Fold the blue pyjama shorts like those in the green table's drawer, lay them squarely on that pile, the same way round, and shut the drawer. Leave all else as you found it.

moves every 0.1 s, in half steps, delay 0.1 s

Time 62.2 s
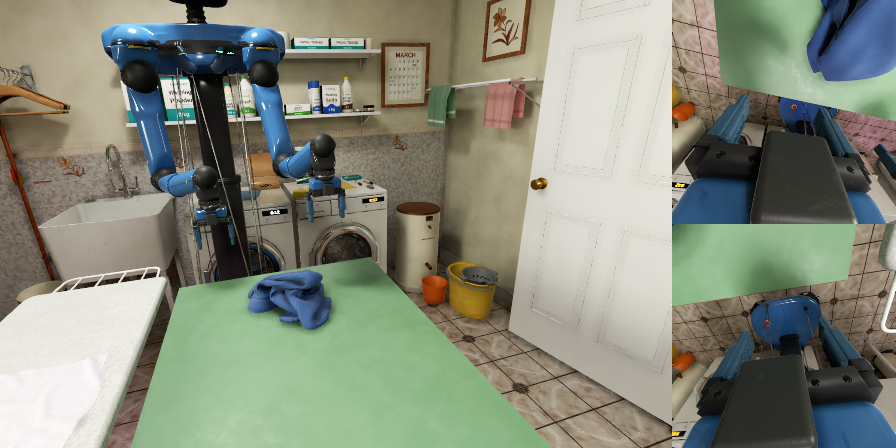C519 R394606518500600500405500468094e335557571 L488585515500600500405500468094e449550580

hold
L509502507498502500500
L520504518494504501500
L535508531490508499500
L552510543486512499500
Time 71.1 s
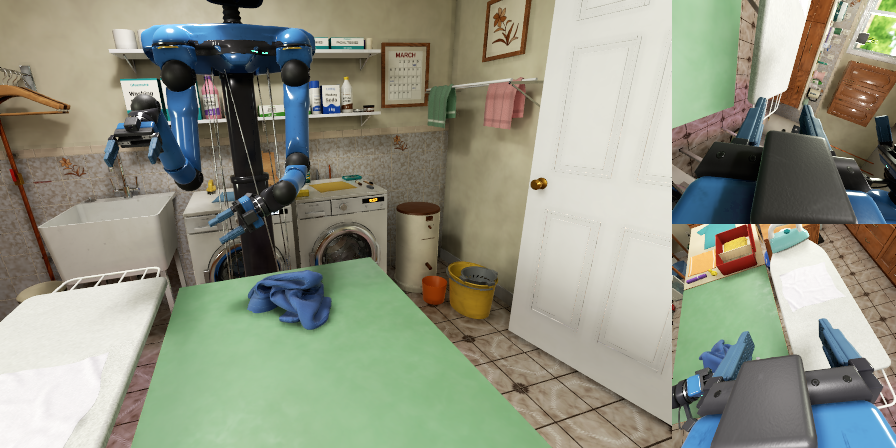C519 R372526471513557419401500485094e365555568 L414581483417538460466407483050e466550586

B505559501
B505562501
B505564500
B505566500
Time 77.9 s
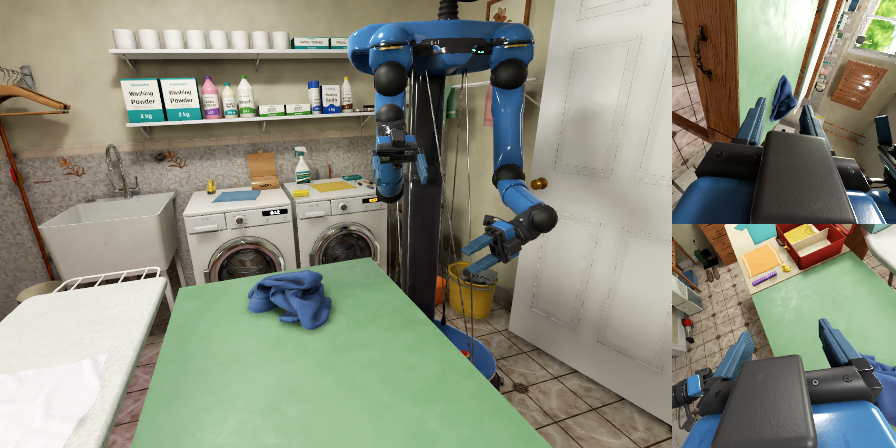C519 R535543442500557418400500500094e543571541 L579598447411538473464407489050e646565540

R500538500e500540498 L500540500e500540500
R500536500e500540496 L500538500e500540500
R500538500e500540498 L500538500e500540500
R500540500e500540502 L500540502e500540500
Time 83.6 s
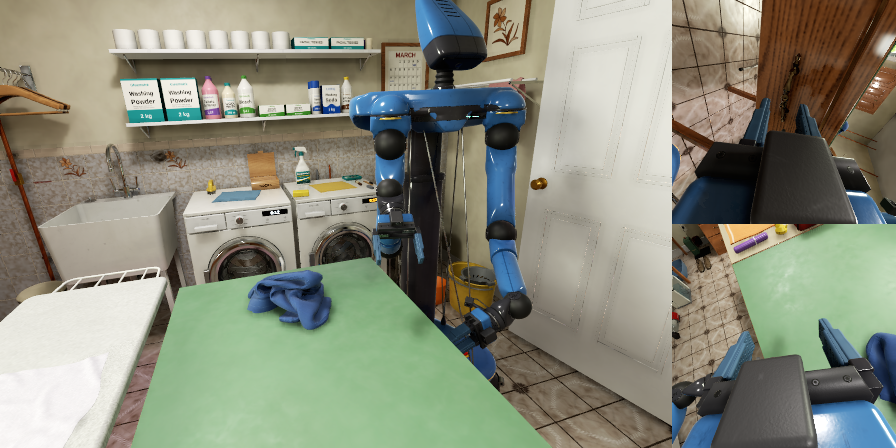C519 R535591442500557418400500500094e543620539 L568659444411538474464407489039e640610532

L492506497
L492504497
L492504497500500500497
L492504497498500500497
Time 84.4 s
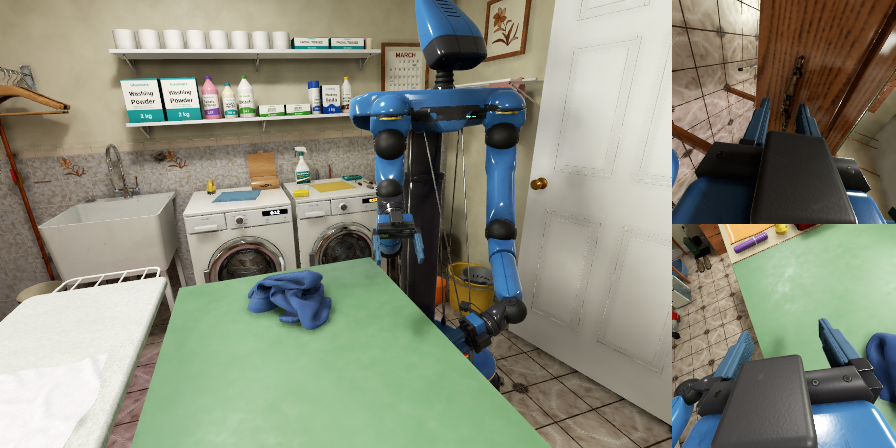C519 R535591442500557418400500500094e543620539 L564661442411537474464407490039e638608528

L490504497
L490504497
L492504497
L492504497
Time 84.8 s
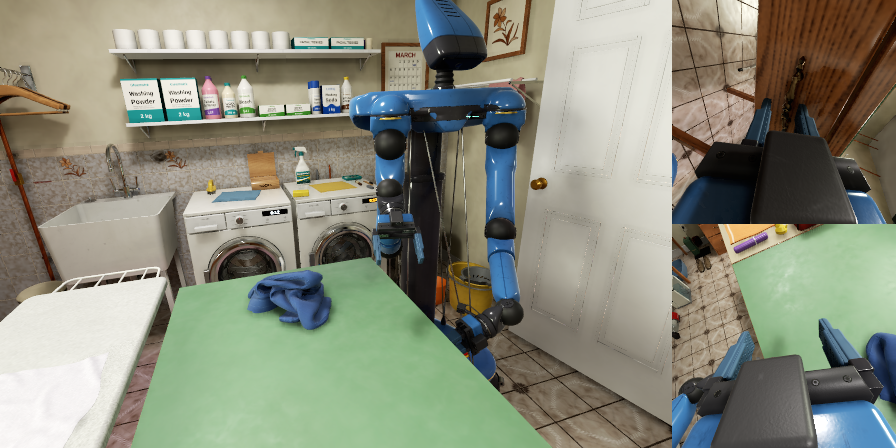C519 R535591442500557418400500500094e543620539 L562662442411537474464407490036e636605525

L490502497
L490502497
L490502497
L490502499
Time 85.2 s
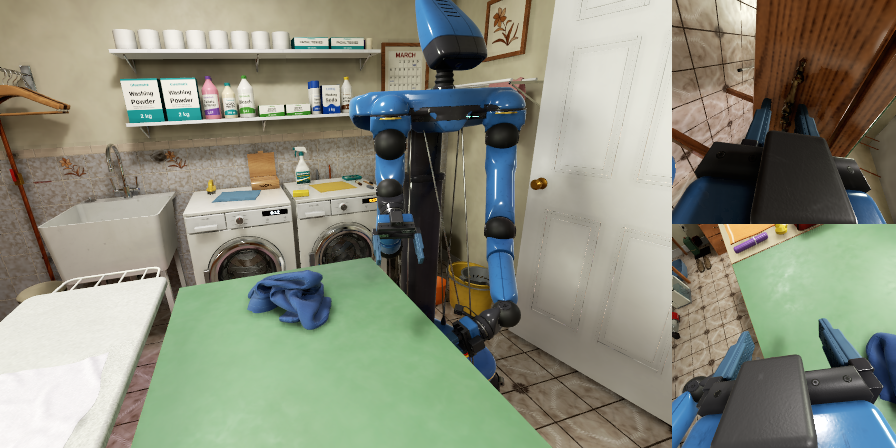C519 R535591442500557418400500500094e543620539 L560663441411537474464407490036e634603523

L492502499
L496500498
hold
hold
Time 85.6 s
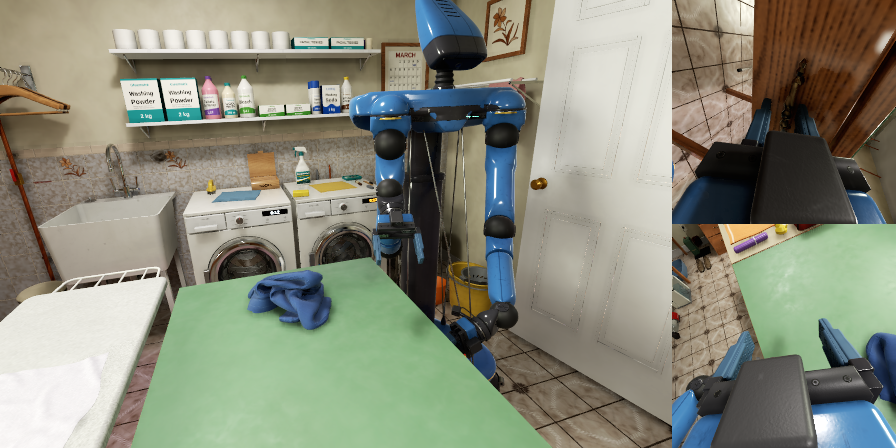C519 R535591442500557418400500500094e543620539 L558663441411537474464407490036e634603522

L500500500502500500464
hold
hold
hold
hold
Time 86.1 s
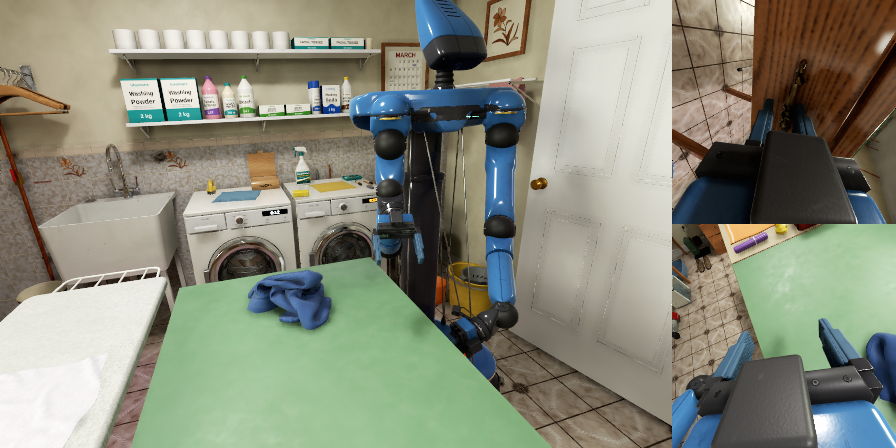C519 R535591442500557418400500500094e543620539 L558663440411537475464407489017e633602521

hold
hold
hold
L504506504
L509506505
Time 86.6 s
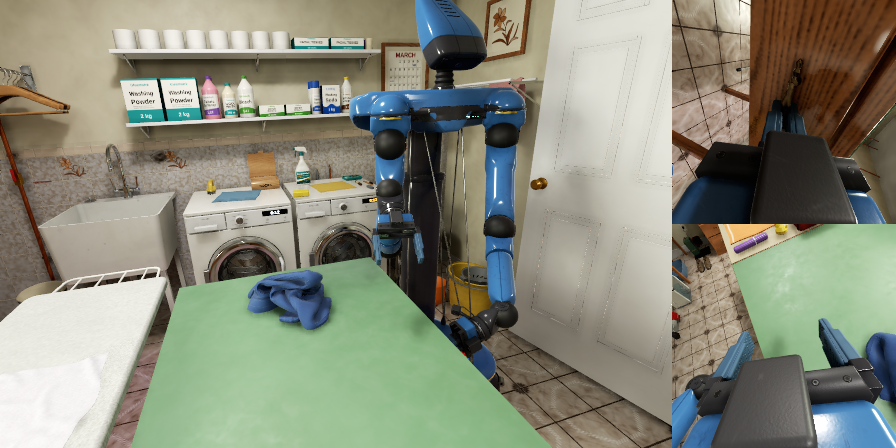C519 R535591442500557418400500500094e543620539 L558662440411537475464407490011e633602521

L513506505
L515506507
L515506507
L515506507
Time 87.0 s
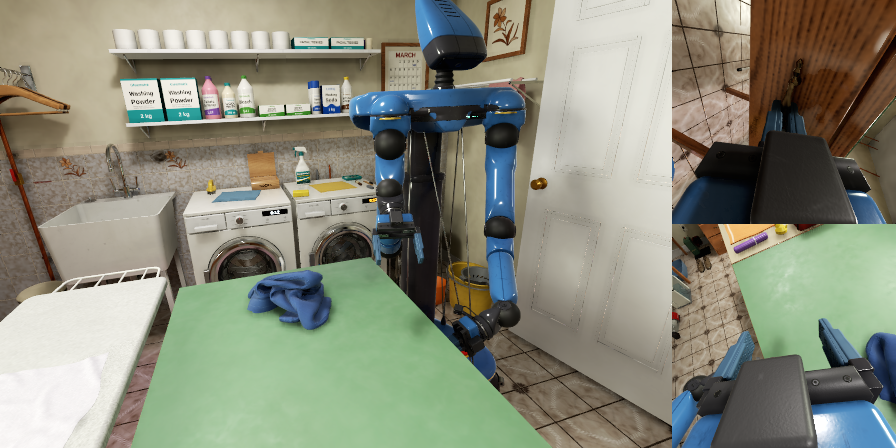C519 R535591442500557418400500500094e543620539 L560662441411537475464407490011e635604523

L513506507
L513506505
L511506505
hold
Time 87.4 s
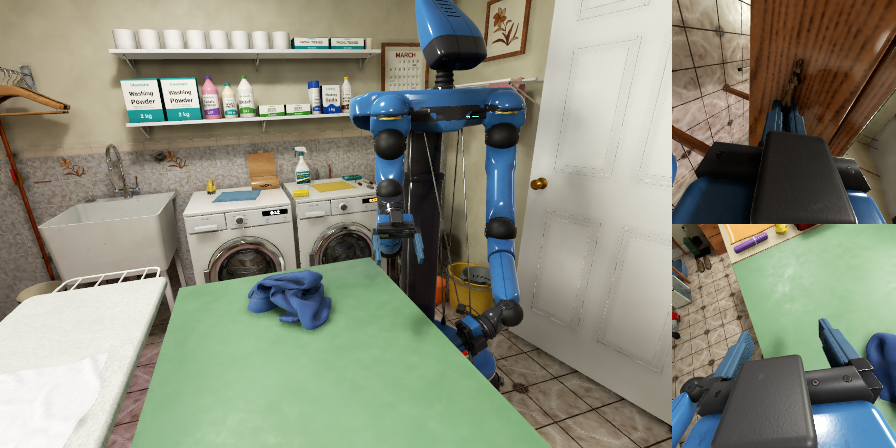C519 R535591442500557418400500500094e543620539 L562662442411537475464407490011e636606525

hold
hold
L508506503
L517506506
L527506509
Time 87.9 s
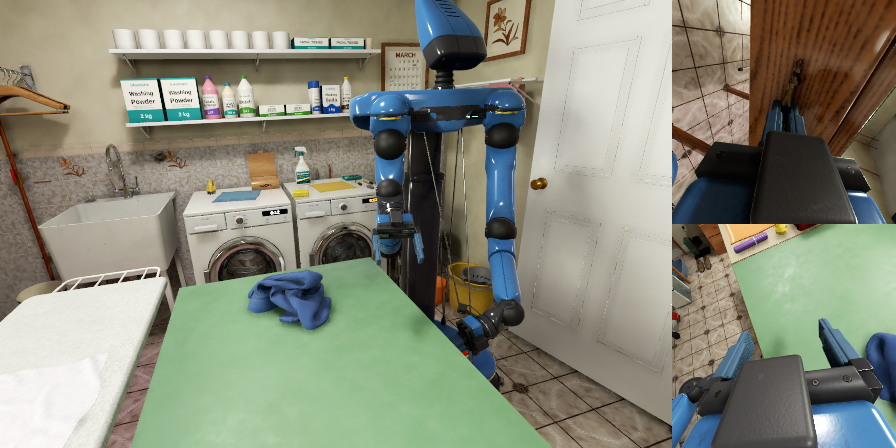C519 R535591442500557418400500500094e543620539 L563662442411537475464407490011e637606525

L537506512
L546506514
L548506515
L546506516
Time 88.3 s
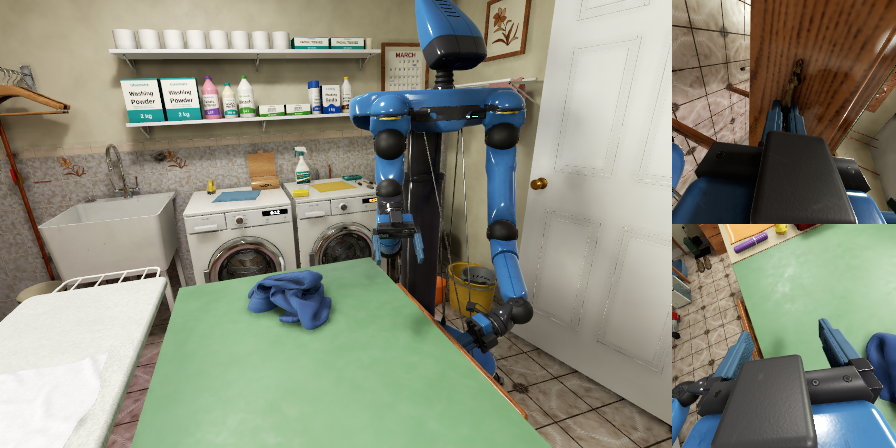C519 R535591442500557418400500500094e543620539 L571662444411537475464407490011e641609530

L544506514
L546506514
L546506516
L546506516
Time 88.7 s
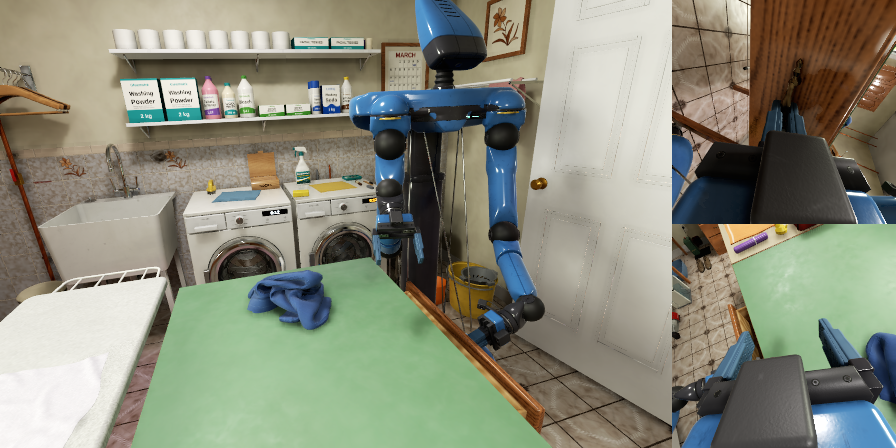C519 R535591442500557418400500500094e543620539 L581662447411537475464407490011e645613535

L546506516
L546506516
L546506516
L546506514
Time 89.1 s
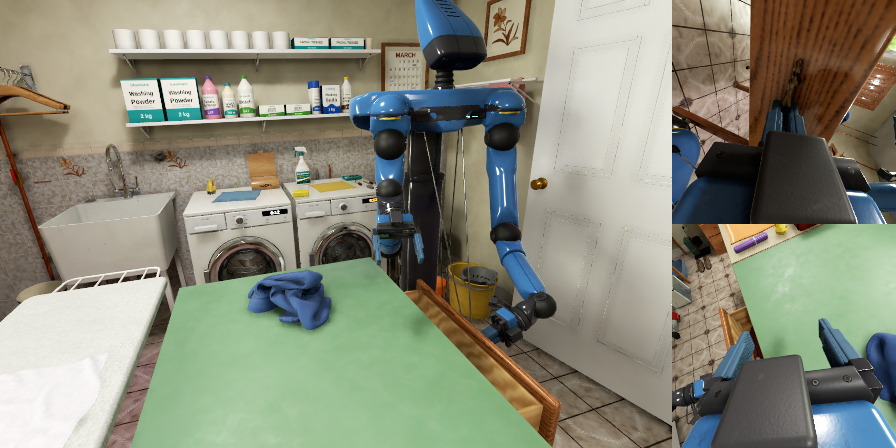C519 R535591442500557418400500500094e543620539 L592662450411537475464407490011e650615540

L546506516
L546506516
L544506514
L544506514
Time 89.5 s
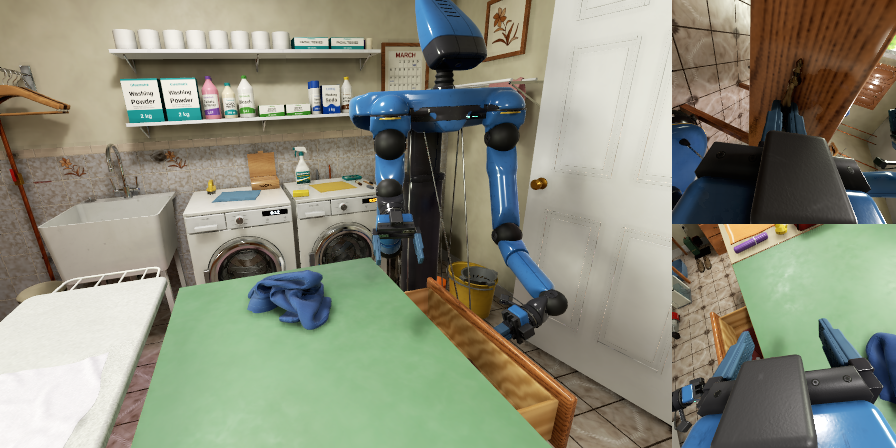C519 R535591442500557418400500500094e543620539 L601662453411537475464407490011e653617544

L546506516
L546506516
L546506516
L542506514
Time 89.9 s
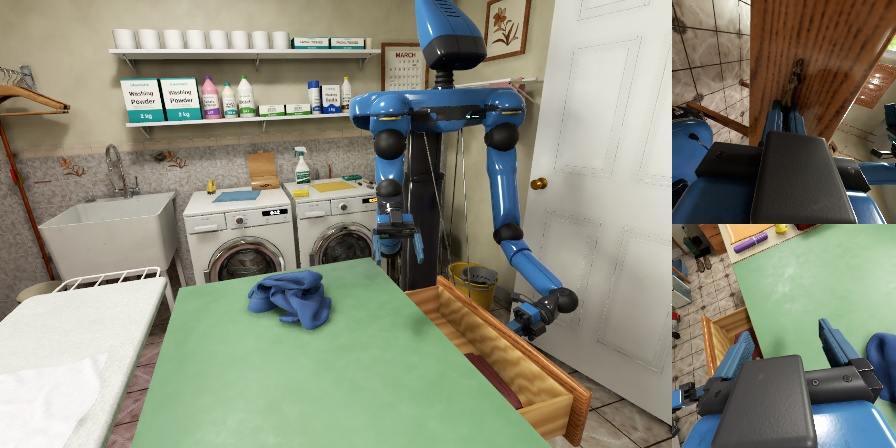C519 R535591442500557418400500500094e543620539 L611662456411537475464407490011e655617546

L531506511
L521506508
hold
hold
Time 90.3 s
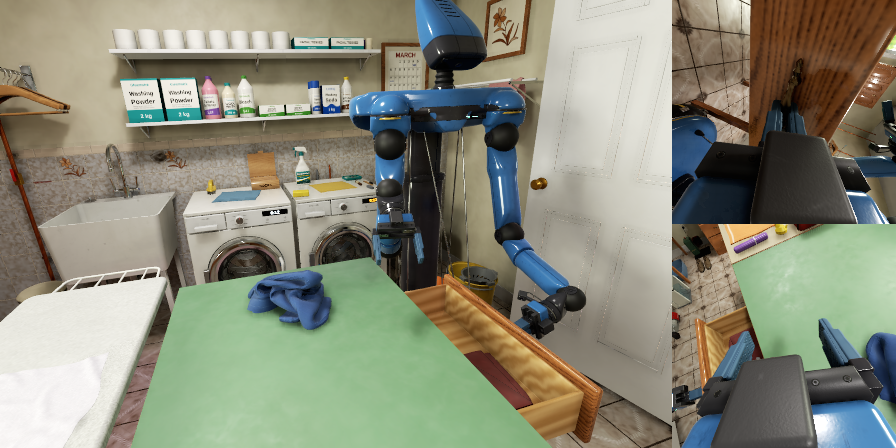C519 R535591442500557418400500500094e543620539 L616662457411537475465407490011e656618547

hold
L504506504
L509506505
L511506505
L513506505
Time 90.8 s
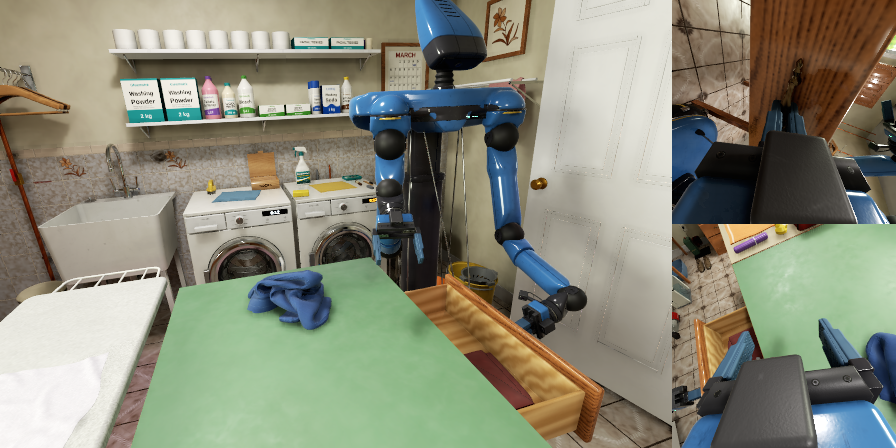C519 R535591442500557418400500500094e543620539 L617662457411537475465407490011e657618547

L515506507
L513506507
L513506505
L513506507
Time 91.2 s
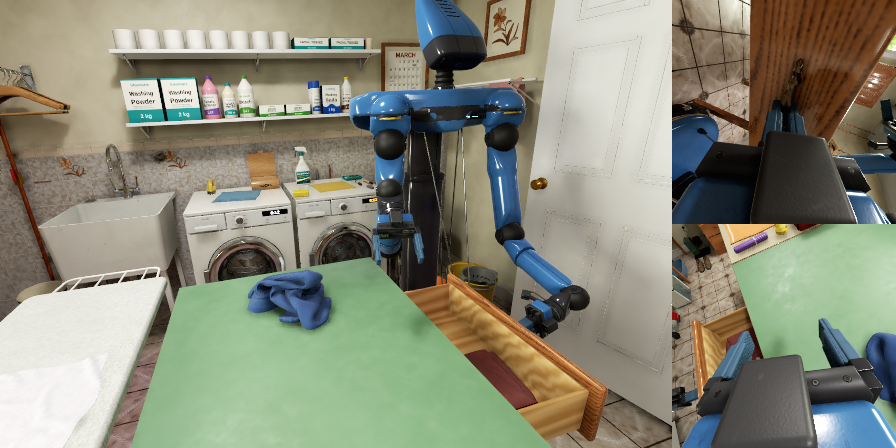C519 R535591442500557418400500500094e543620539 L619662458411537475465407490011e657618548

L513506507
L513506507
L513506507
L513506507
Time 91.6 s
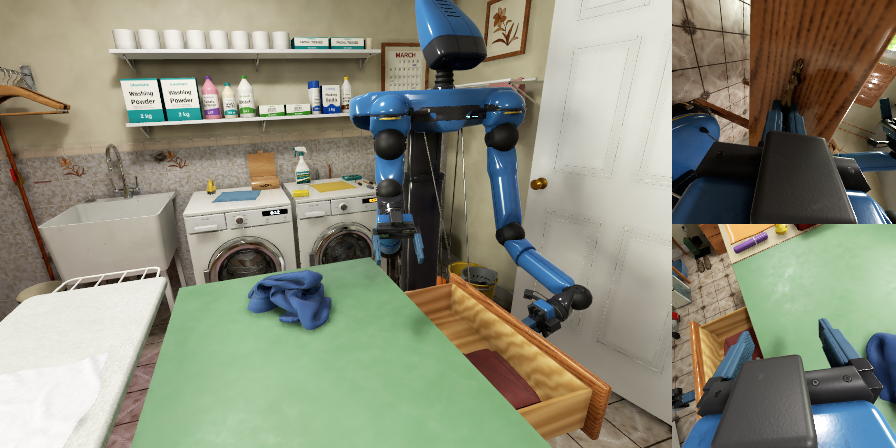C519 R535591442500557418400500500094e543620539 L622662459411537475465407490011e658618548

L513506505
L513506507
L513506507
L513506507
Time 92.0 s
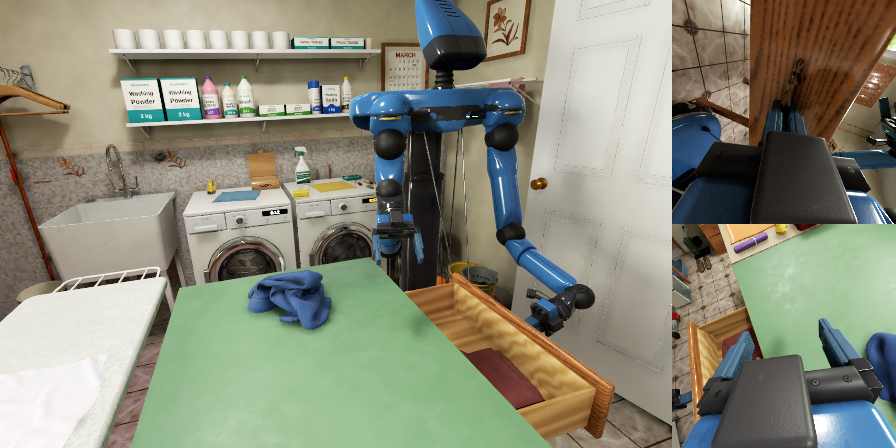C519 R535591442500557418400500500094e543620539 L624662459411537475465407490011e659618549

L513506507
L513506507
L513506507
L511506507
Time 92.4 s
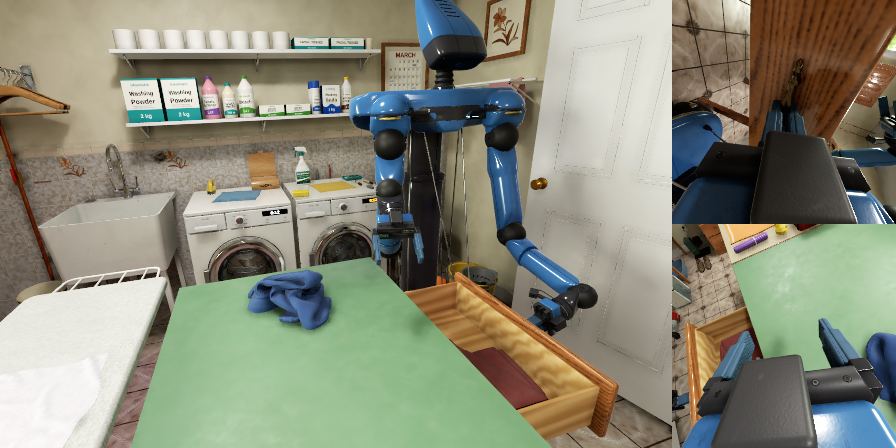C519 R535591442500557418400500500094e543620539 L627662460411537475465407490011e659618549

L511506507
L513506507
L513506507
L513506507
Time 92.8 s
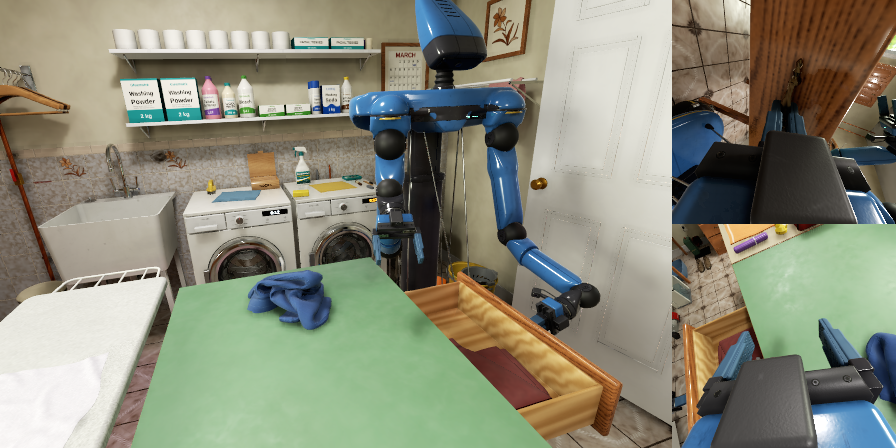C519 R535591442500557418400500500094e543620539 L629662461411537475465407490011e660618549

L513506507
L513506507500498498500
L511506507
L511506507
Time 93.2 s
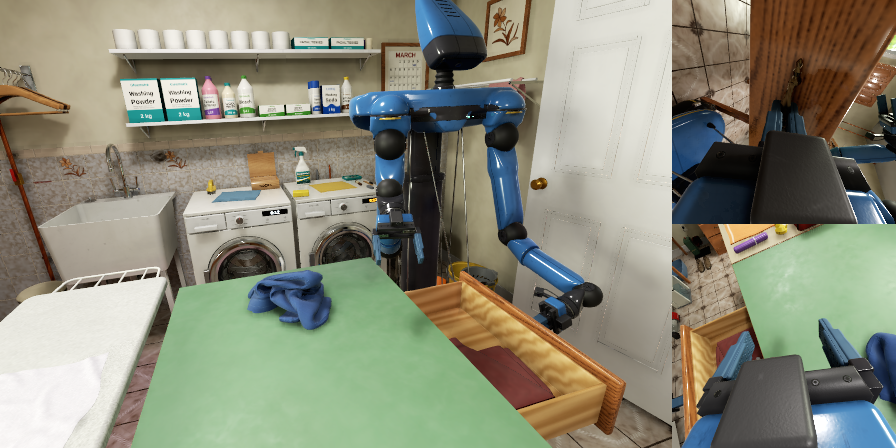C519 R535591442500557418400500500094e543620539 L631662461411537475465407490011e660618549

L513506507
L513506507
L513506507
L513506507
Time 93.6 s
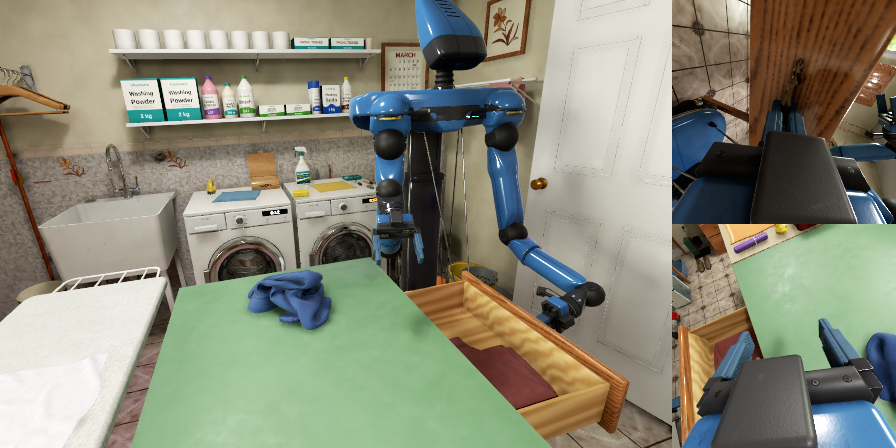C519 R535591442500557418400500500094e543620539 L634662462411537475465407490011e661618549

L513506507
L511506507
L511506507
L513506507
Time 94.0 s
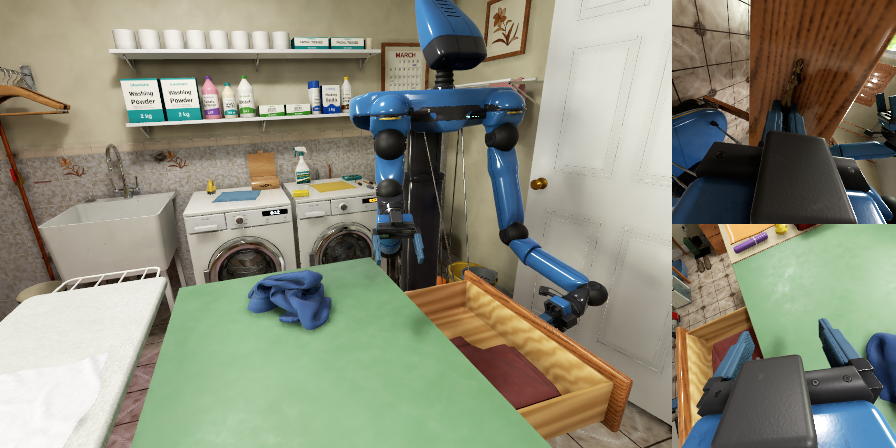C519 R535591442500557418400500500094e543620539 L636662463411537475465407490011e662618549

L513506507
L513506507
L513506507
L513506507
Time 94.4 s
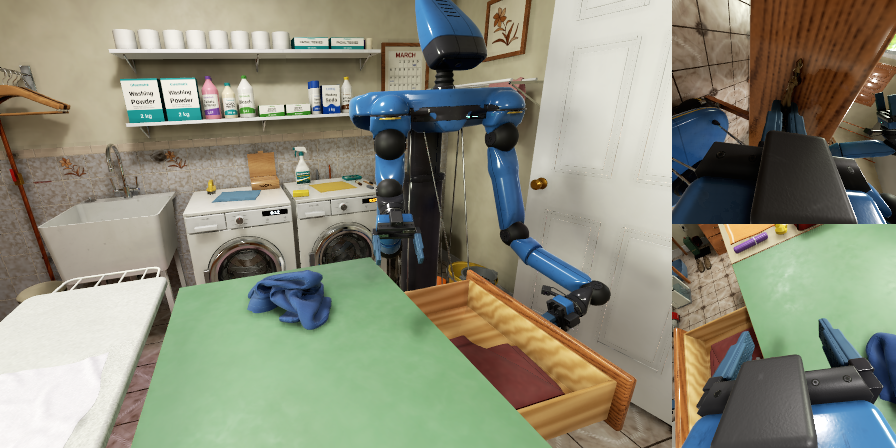C519 R535591442500557418400500500094e543620539 L638662463411537475465407490011e662618549

L513506507
L513506507
L511506507
L511506507
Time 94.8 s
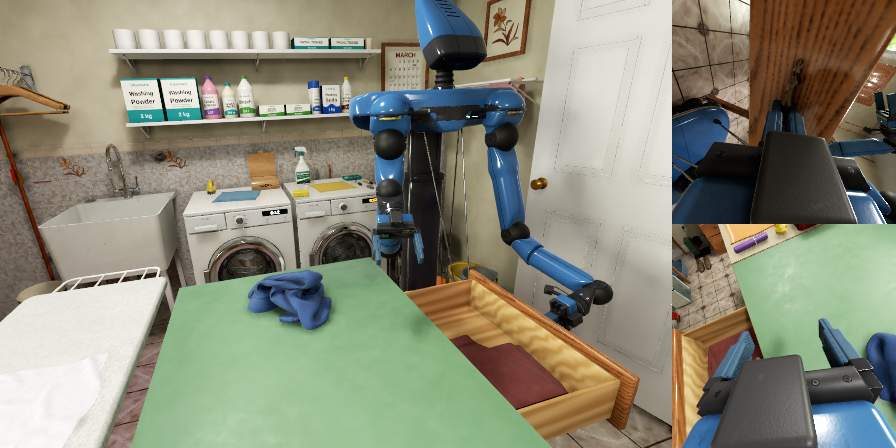C519 R535591442500557418400500500094e543620539 L641662464411537475465407490011e663618549

L513506507
L513506507
L513506507
L513506507
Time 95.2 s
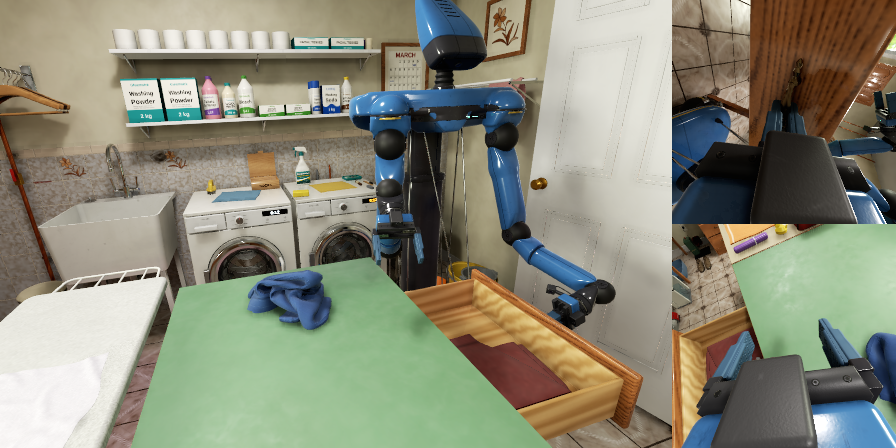C519 R535591442500557418400500500094e543620539 L643662465411537475465407490011e664617549

L513506507
L511506507
L513506507
L513506507
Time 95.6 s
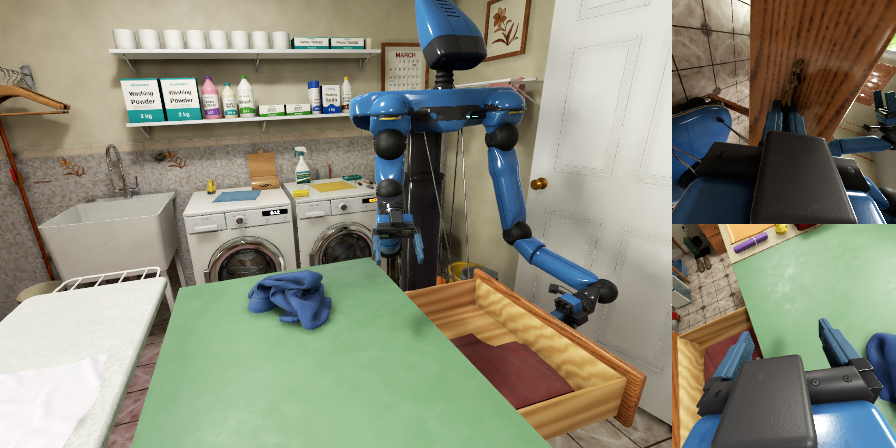C519 R535591442500557418400500500094e543620539 L646662466411537475464407490011e665617549

L513506507
L511506507
L511506507
L513506507
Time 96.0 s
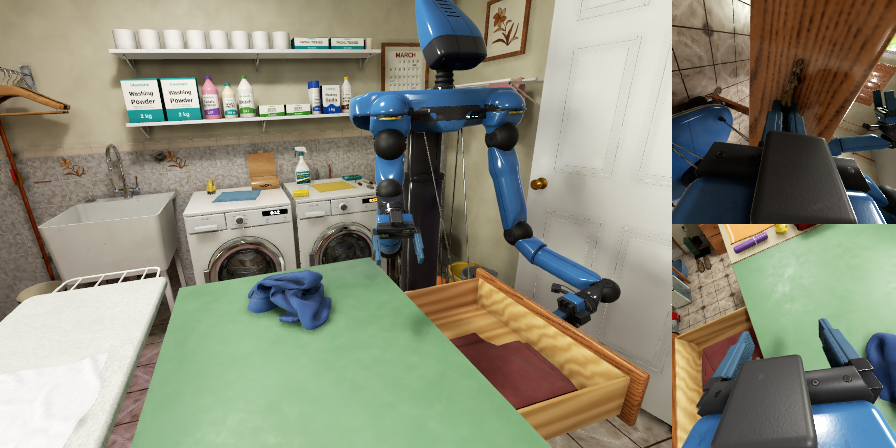C519 R535591442500557418400500500094e543620539 L648662466411537475464407490011e665617549

L513506507
L513504507
L513504507
L511504507
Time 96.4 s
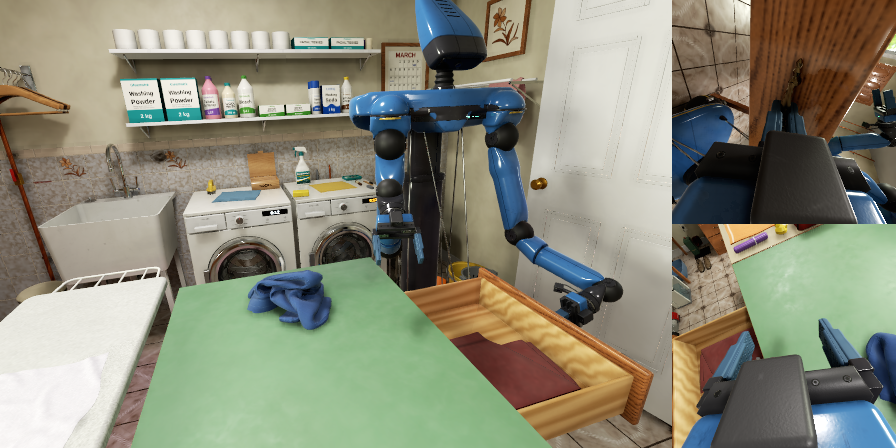C519 R535591442500557418400500500094e543620539 L650662467411537475464407490011e666617549

L511504507
L513504509
L513504509
L511504507
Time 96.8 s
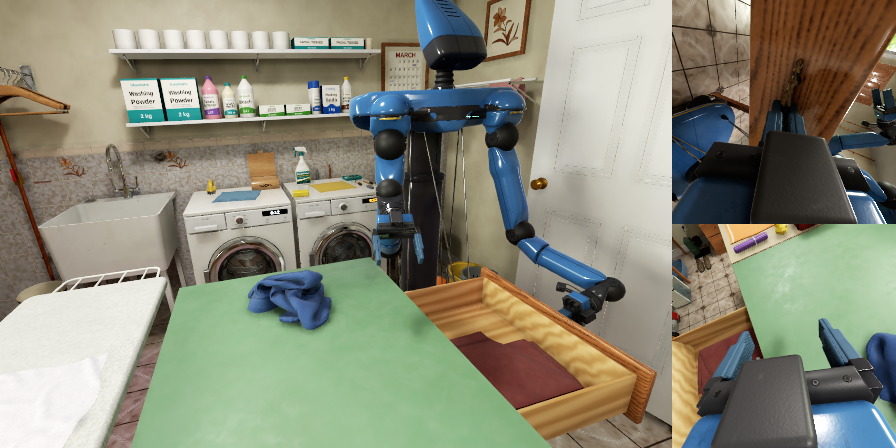C519 R535591442500557418400500500094e543620539 L653662468411537475464407490011e667617549

L509504507
hold
hold
L500500500500500500500
hold
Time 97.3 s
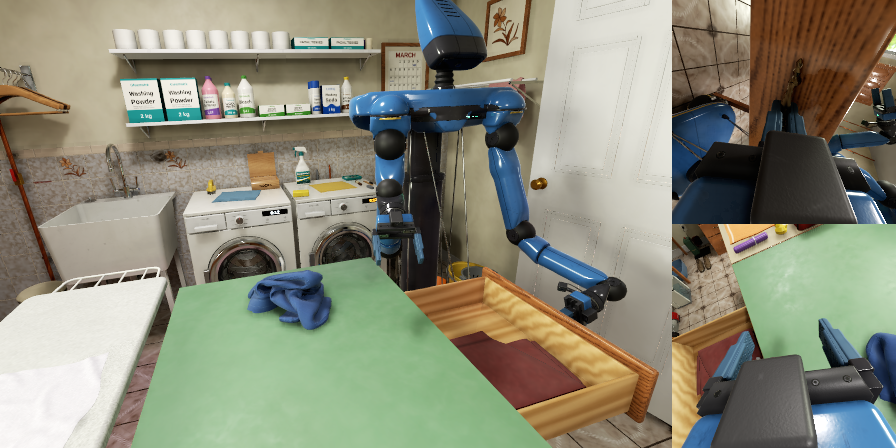C519 R535591442500557418400500500094e543620539 L654662468411537475464407490011e668617549

hold
hold
L502500502500500500523
hold
hold
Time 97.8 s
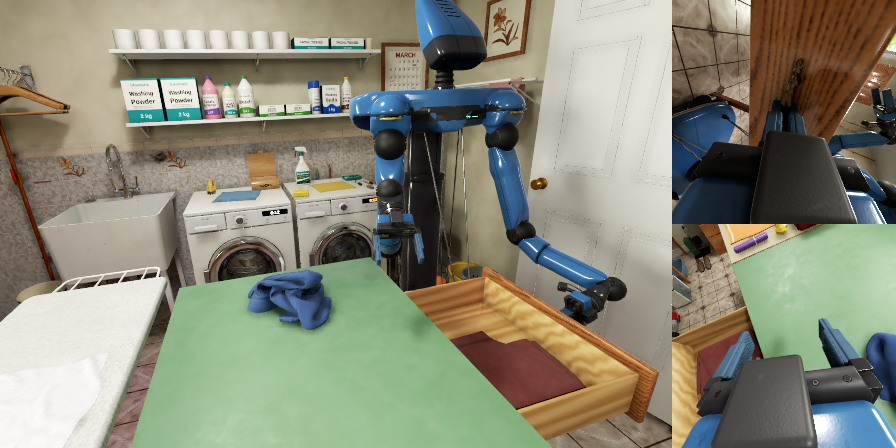C519 R535591442500557418400500500094e543620539 L654662468411537475464407490011e668617549

hold
hold
L500498500
hold
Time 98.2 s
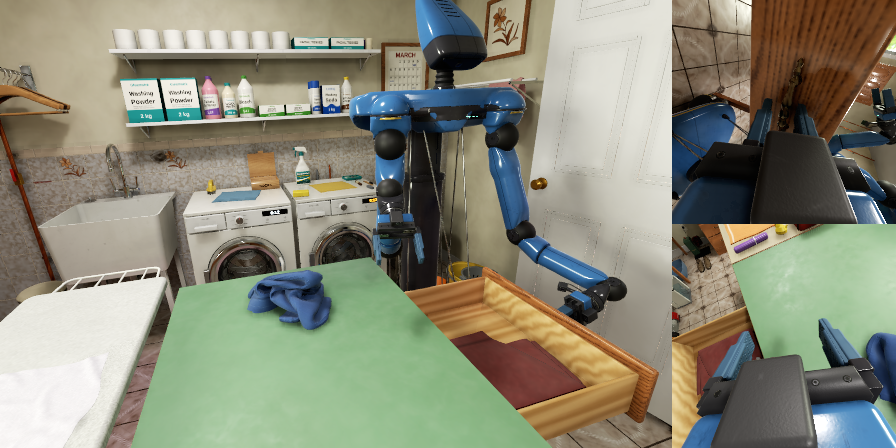C519 R535591442500557418400500500094e543620539 L654662468411537475464407490034e668617549

hold
L511498505500500500504
L525496510500500500512
L539488512
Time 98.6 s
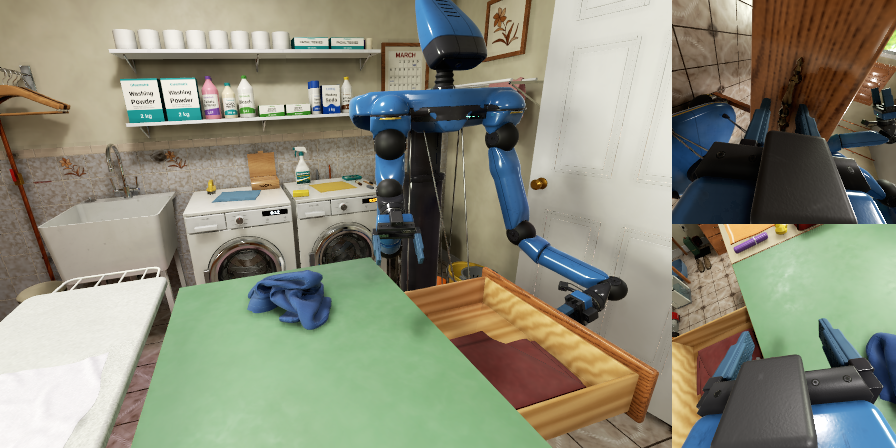C519 R535591442500557418400500500094e543620539 L657662469411537475464407490046e668617549

L544482514500500500504
L537484512
L527488509
hold
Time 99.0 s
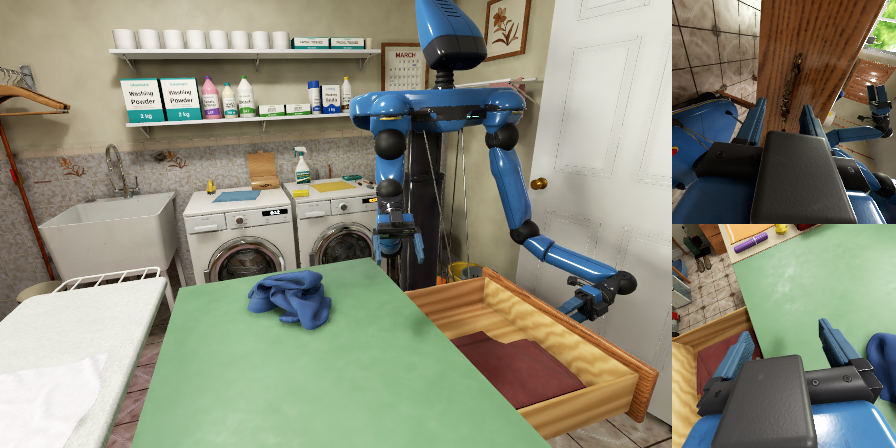C519 R535591442500557418400500500094e543620539 L664659471411537474464407490050e671616549

L504498500
L500500500
hold
hold
R500494500 L500494500
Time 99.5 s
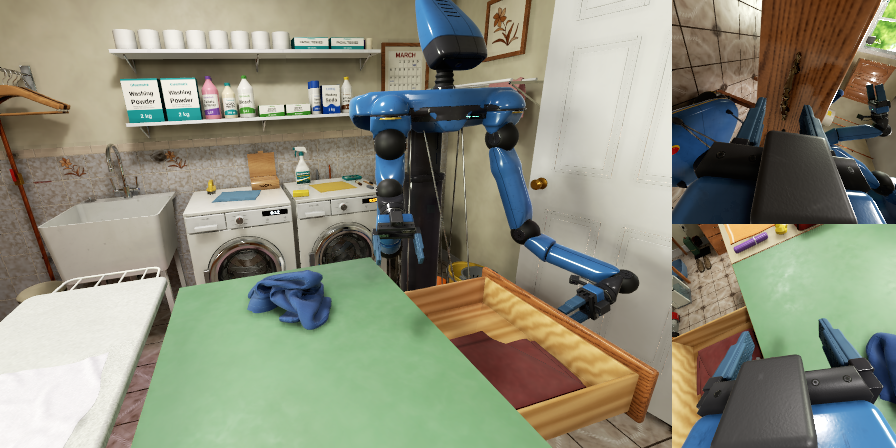C519 R535591442500557418400500500094e543620539 L665658472411537475464407490050e672616549

R500484500e500486500 L500484500e498486502
R500474500e500472504 L500474500e500472500
R500466500e500464504 L500466500e500462500
R500458502e500460498 L500458500e498462502
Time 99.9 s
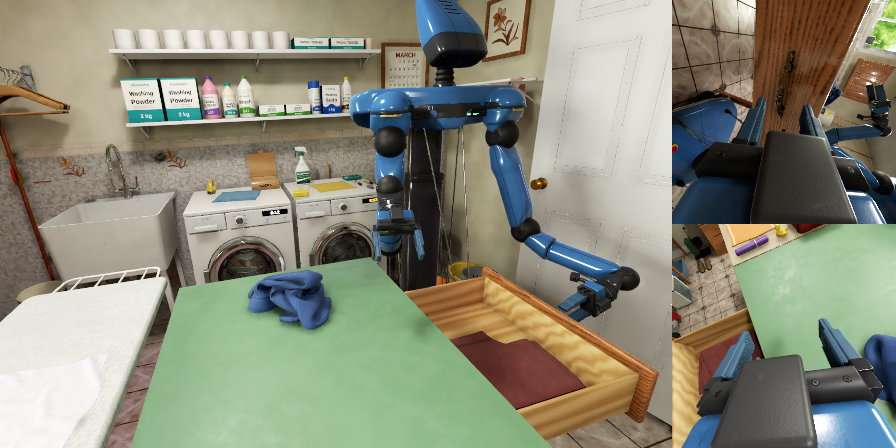C519 R535587442500557418400500500094e543615539 L665654472411537474464407490050e672611549

R500450502e499458490 L500450500e498462504
R500452500e499460490 L500452500e498462502
R500458500e500460496 L500458500e498462502
R500462500e500462502 L500464500e500462500
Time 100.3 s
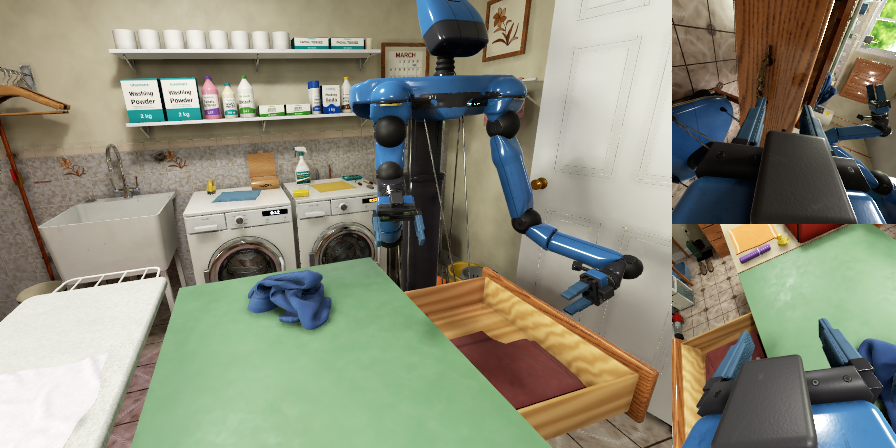C519 R535576442500557418400500500094e543606537 L665643472411537474464407490050e671602549

R500462500e500462502 L500462500e500462500
R500462500e500462502 L500462500e500462500
R500460500e500460500 L500460500e498462502
R500462500e500460502 L500462500e498460502
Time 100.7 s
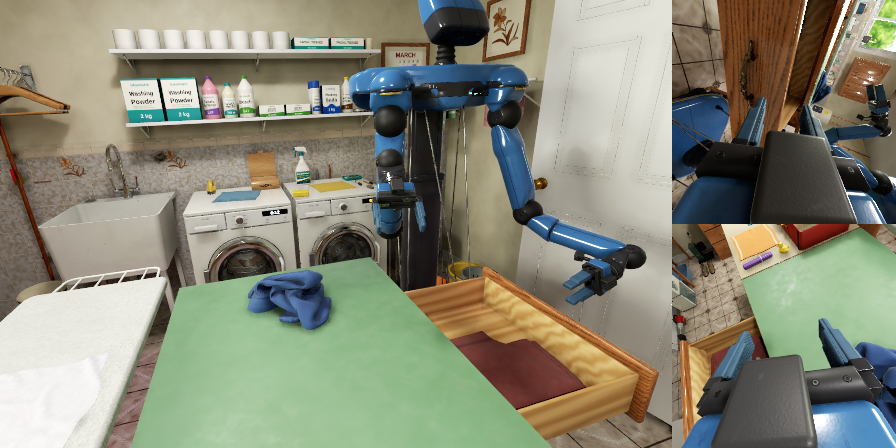C519 R535568442500557418400500500094e543597537 L665635472411537474464407490050e671594549

R500460500e500460502 L500460502e498460502
R500462500e500460502 L500460500e500460500
R500460500e500460500 L500460500e500460500
R500458502e500460500 L500458500e498460502
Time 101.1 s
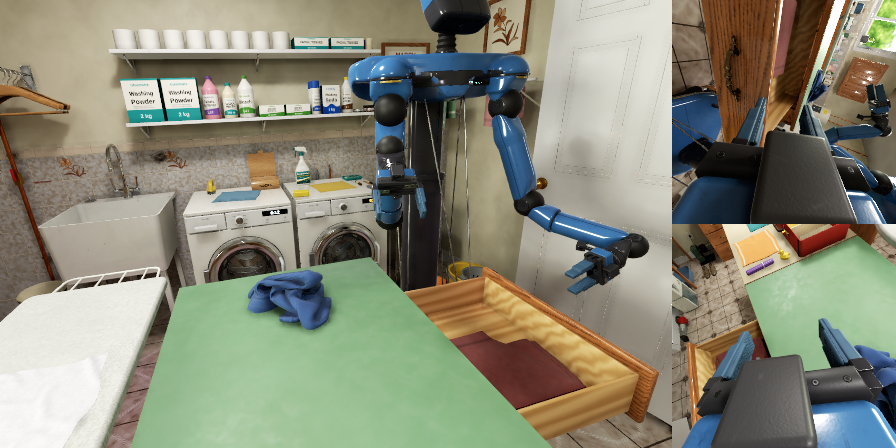C519 R535559442500557418400500500094e543588537 L665626472411537474464407490050e671585549

R500460502e500460502 L500462500e498460502
R500462500e500460502 L500464500e500460500
R500460500e500460500 L500460500e498460502
R500458500e500460498 L500458500e498462502
